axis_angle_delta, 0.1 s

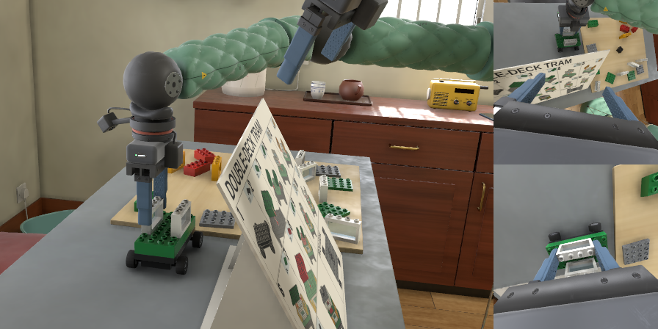R 987 146 82, 0 0 -100, -33 -94 0, 63. L 789 305 349, 26 -43 -87, -67 -73 16, 110. Base. Camera 997 1031 440, -17 -94 -30, -99 16 5

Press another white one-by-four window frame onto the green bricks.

right position: 0.0 0.0 0.0; rotation: -0.87 -0.35 0.34 0.1; gripper: 7.4
left position: 0.0 0.0 0.0
